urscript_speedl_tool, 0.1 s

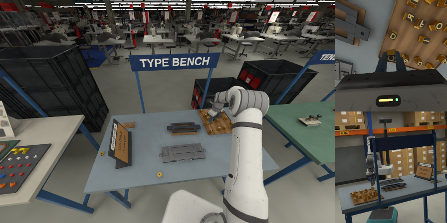R 353 656 617, 0 100 0, 85 0 53, 19. Base. Head 23 42. Camera 753, 0 67 74, 100 0 0

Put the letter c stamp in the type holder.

speedl(in_tool([-0.057, -0.273, -0.002, 0.03, -0.06, -1.01]), a=5)
rq_move(255)
set_base([0.000, 0.000, 0.00])
set_head([0.00, 0.00])
